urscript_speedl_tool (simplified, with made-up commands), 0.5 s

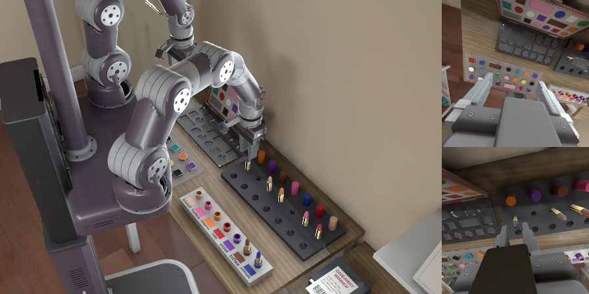R 77 1166 1145, -1 100 -1, 58 0 -81, 30. L -118 1007 1311, 1 100 0, 64 0 -77, 94. Base. Camera 1260, 0 71 71, 100 1 0

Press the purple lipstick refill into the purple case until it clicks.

right: speedl(in_tool([-0.001, 0.002, 0.095, 0.00, 0.00, 0.00]), a=5)
right: rq_move(174)
left: speedl(in_tool([0.000, 0.000, 0.000, 0.00, 0.00, 0.00]), a=5)
left: rq_move(0)
set_base([0.000, 0.000, 0.000])
